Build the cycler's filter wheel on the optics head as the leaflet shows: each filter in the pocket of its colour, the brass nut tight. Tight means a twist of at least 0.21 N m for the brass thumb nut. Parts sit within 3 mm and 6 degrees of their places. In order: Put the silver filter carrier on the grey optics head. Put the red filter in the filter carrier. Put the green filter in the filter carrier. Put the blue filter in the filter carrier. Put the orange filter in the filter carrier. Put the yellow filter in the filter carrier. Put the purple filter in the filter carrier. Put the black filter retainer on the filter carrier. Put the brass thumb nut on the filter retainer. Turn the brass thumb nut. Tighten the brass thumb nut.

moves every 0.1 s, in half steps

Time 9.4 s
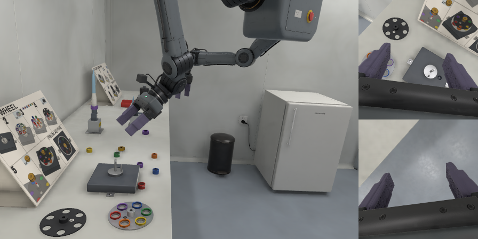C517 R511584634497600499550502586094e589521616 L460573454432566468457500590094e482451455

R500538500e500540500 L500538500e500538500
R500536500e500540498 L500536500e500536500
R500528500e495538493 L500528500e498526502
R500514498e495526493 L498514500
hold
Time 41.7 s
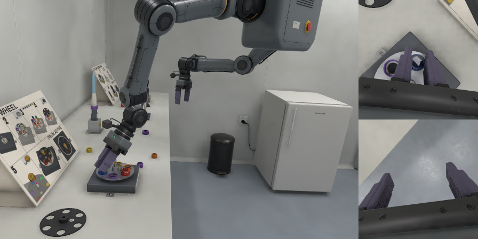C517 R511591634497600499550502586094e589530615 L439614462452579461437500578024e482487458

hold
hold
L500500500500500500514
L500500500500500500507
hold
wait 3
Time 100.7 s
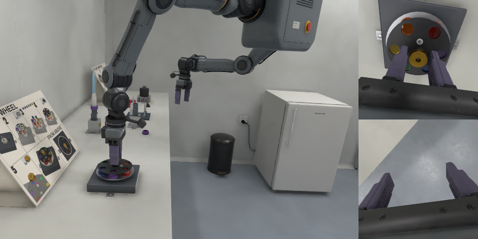C517 R511591634497600499550502586094e589531615 L451610470500600500509500400039e482472455

L500498500500416500500
L500500500500460500500
hold
hold
L500500500500502500461
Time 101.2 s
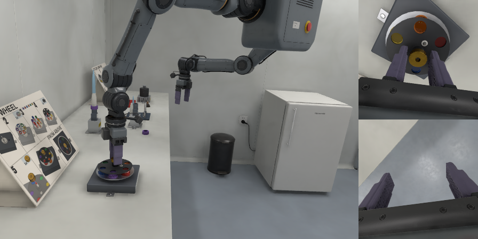C517 R511591634497600499550502586094e589531615 L451610470500600500546500411039e482472455

hold
hold
hold
hold
hold
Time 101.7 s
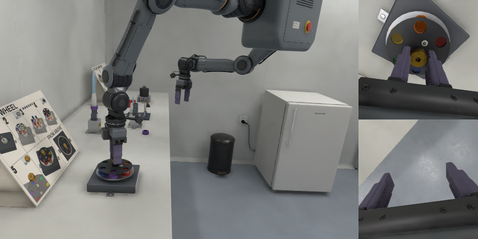C517 R511591634497600499550502586094e589531615 L451610470500600500545500411029e482472455

hold
hold
L500500500500524500500
L500500500500568500500
L500500500500598500500
L500500500500608500500
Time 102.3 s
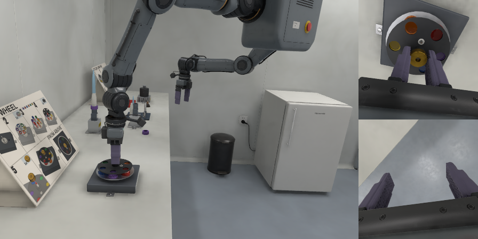C517 R511591634497600499550502586094e589531615 L451610470500600500513500401029e482472455

L500500500500610500500
L500500500500610500500
L500500502500608500500
L500500502500608500500
L500500502500610500500
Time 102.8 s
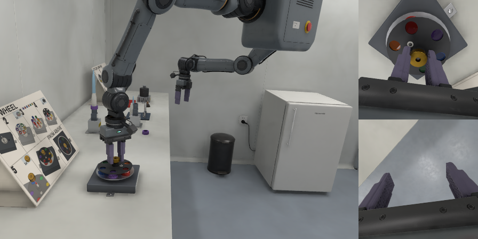C517 R511591634497600499550502586094e589531615 L451610470500600500415500448029e482472455

L500500502500610500500
L502500502500608500500
L502500502500608500500
L502500504500610500500
L502500504500610500500
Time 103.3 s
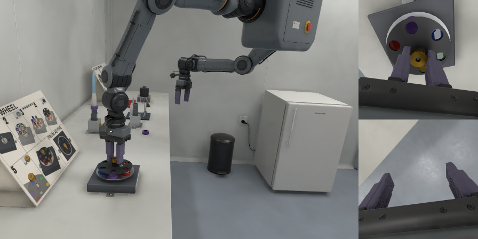C517 R511591634497600499550502586094e589531615 L451610470500600500412500548029e481473455

L502500504500608500500
L504500502502608500500
L504500502502610500500
L504500502500610500500
L504500502500608500500
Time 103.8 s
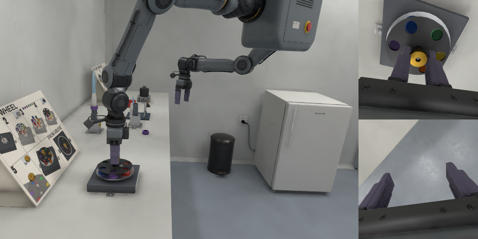C517 R511591634497600499550502586094e589531615 L451610470499600500497500600029e481472455

L504500502500608498500
L504500500500610498500
L504500500500610500500
L504500500500608500500
L504500500500608500500
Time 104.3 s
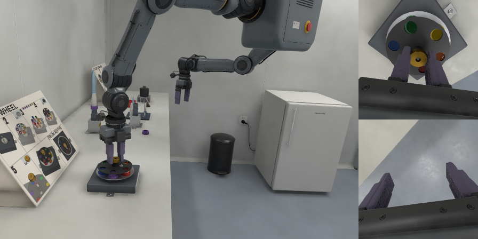C517 R511591634497600499550502586094e589531615 L451610470500600501585500553029e481472455

L504500498498608500500
L504500498498608500500
L502500498498610500500
L502500498500610500500
L502500498500584500500
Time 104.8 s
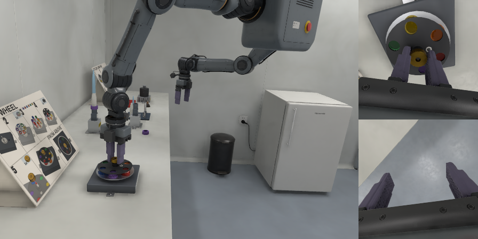C517 R511591634497600499550502586094e589531615 L451610470500600500588500453029e481472455

L502500498500540500500
hold
hold
L502500498500500500515
L500500498500500500510
hold
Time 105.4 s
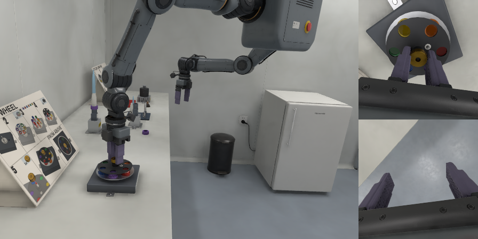C517 R511591634497600499550502586094e589531615 L451610470500600501579500438033e481472455

hold
L500500500
hold
L500500502500492500500
L500500500500452500500
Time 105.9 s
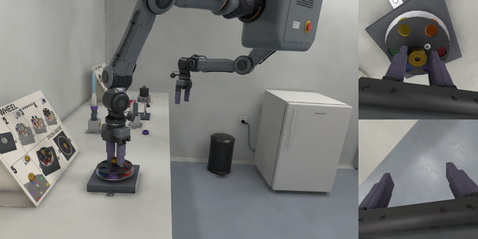C517 R511591634497600499550502586094e589531615 L451610470500600500583500444039e481472455

L500500500500412500500
L500500500500396500500
L500500502500392500500
L500500502500392500500
L500500500500390500500
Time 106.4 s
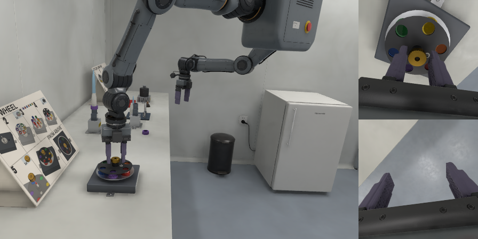C517 R511591634497600499550502586094e589531615 L451610470500600500592500540039e481472455

L500500500500390500500
L500500500500392500500
L500500500500392500500
L500500500500392500500
L500500500500392500500
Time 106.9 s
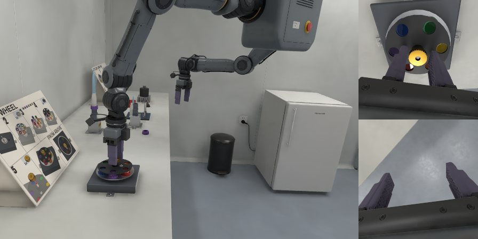C517 R511591634497600499550502586094e589531615 L451610470500600500511500599039e481472455

L500500500500390500500
L500500500500390500500
L500500500500392500500
L500500500500392500500
L500500500500392500500
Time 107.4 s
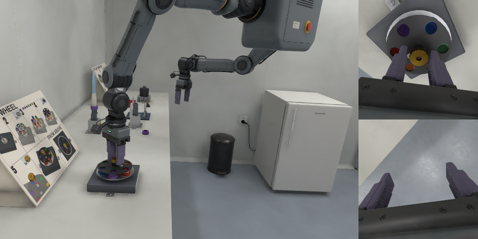C517 R511591634497600499550502586094e589531615 L451610470500600500426500567039e481473455

L500500500500392500500
L500500500500392500500
L500500500500392500500
L500500500500390500500
L500500500500390500500
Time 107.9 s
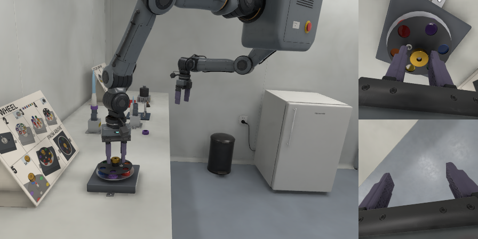C517 R511591634497600499550502586094e589531615 L451610470500600500408500460039e482473455

L500500500500392500500
L500500500500392500500
L500500500500390500500
L500500500502392500500
L500500500502392500500
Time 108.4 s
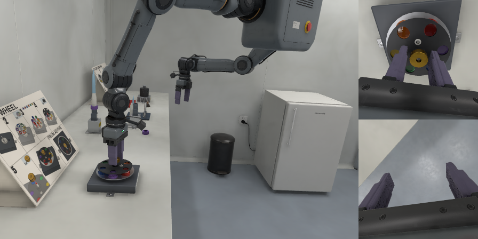C517 R511591634497600499550502586094e589531615 L451610470500600500478500402039e482473455

L498500498500392500500
L500500500500398500500
L500500500500438500500
L500498500500480500500
L500500500500496500500
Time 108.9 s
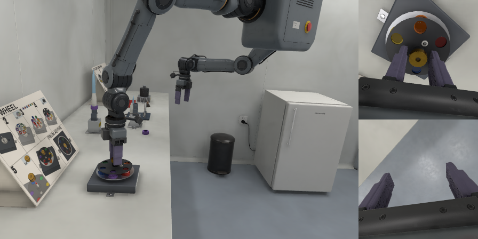C517 R511591634497600499550502586094e589531615 L451610470500600500546500411039e482473455

L500500500500500500461
hold
hold
hold
hold
hold
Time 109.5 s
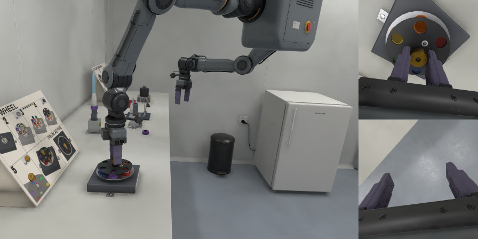C517 R511591634497600499550502586094e589531615 L451610470500600500546500411030e482473455

L500500500500508500500
L500500500500546500500
L500500500500586500500
L500500500500602500500
L500500500500606500500
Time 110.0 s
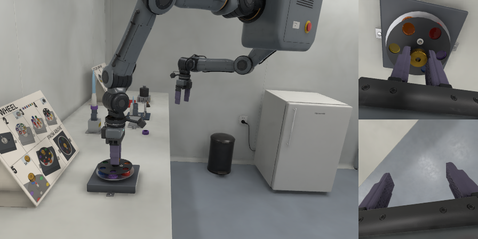C517 R511591634497600499550502586094e589531615 L451610470500600500493500400029e482473455

L500500500500608500500
L500500500500606500500
L500500502500606500500
L500500502500606500500
L500500502500606500500
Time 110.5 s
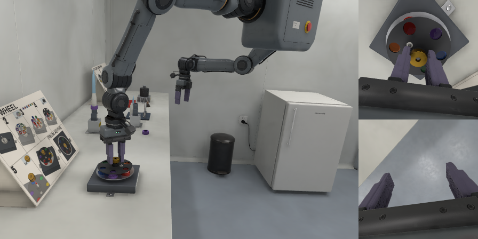C517 R511591634497600499550502586094e589531615 L451610470500600500411500454029e482473455

L500500502500608500500
L502500502500608500500
L502500502500606500500
L502500502500606500500
L502500502500608500500
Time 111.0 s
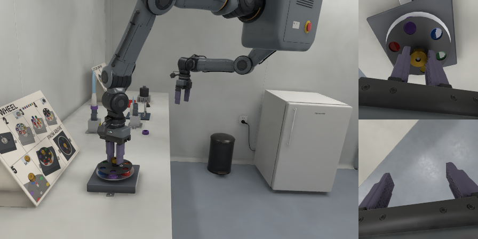C517 R511591634497600499550502586094e589531615 L451610470500600500415500552029e481473455

L502500502500608500500
L504500502500606500500
L504500502500606500500
L504500502500608500500
L504500502500608500500
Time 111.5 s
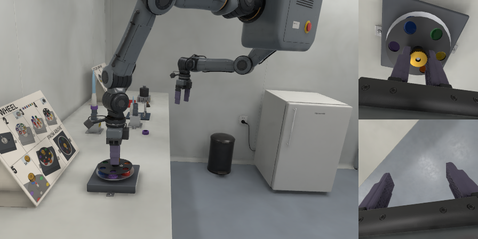C517 R511591634497600499550502586094e589531615 L451610470499600500500500600029e481473455

L504500500500606498500
L504500500500606498500
L504500500500608500500
L500502502500608500500
L500502502500600500500
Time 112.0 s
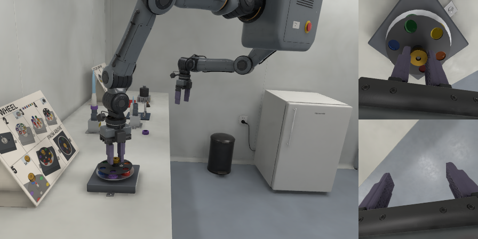C517 R511591634497600499550502586094e589531615 L451610470500600500585500552029e481473455

L502500502500562500500
L502500502500522500500
hold
hold
L502500502500530500500
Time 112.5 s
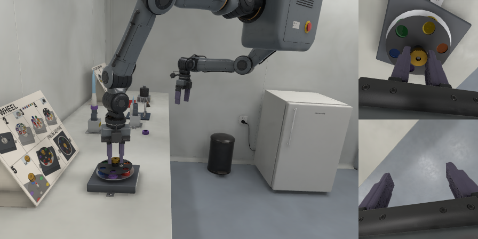C517 R511591634497600499550502586094e589531615 L451610470500600500596500527029e481473455

L502500502500560500500
L502500502500570500500
L502500502500566498500
L502500502500542498500
hold
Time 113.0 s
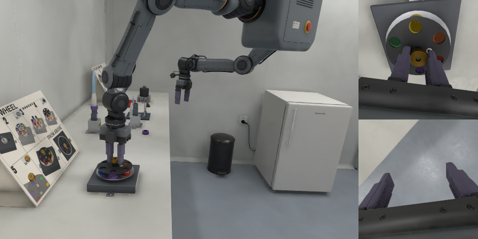C517 R511591634497600499550502586094e589531615 L451610470500600500597500477029e481473455

hold
L502500500500502500514
L502500500500502500511
hold
hold
hold
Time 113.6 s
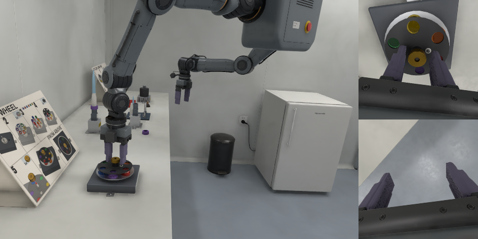C517 R511591634497600499550502586094e589531615 L451610470500600500597500474040e481473455

hold
L498498500500500500520
L500484500
L500466500500500502500
Re500500498 L502452500494500515500e498442502
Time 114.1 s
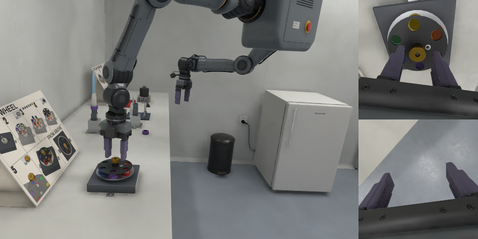C517 R511591634497600499550502586094e589531615 L451605470498600499597502474055e481468456

L508446503489500527500
L519448508488500532500
L527452509486500532500
L532458514486500534500
L536464516486500534500
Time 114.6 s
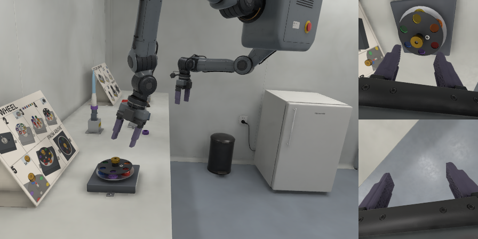C517 R511591634497600499550502586094e589531615 L458592473467594486592528472060e481454457

L536472516486500534500
L530476513486500534500
L521482510486500534500
L513488507488500532500
L506496501492500519500
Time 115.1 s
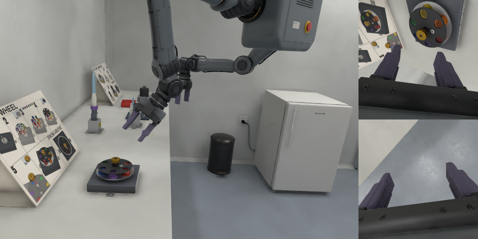C517 R511591634497600499550502586094e589531615 L464586476442578475580550468060e481460456

hold
hold
hold
hold
L500500500
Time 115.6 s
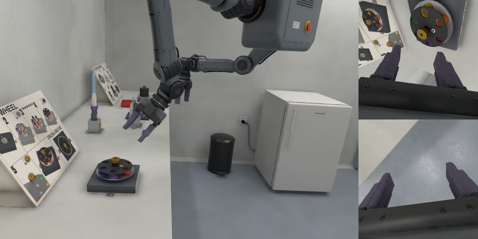C517 R511591634497600499550502586094e589531615 L464586476441577475580551467060e481461456

hold
hold
hold
hold
hold
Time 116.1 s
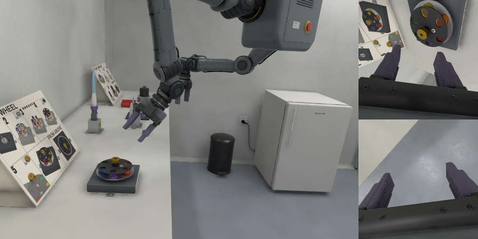C517 R511591634497600499550502586094e589531615 L464586476441577475580551467060e481461456

done
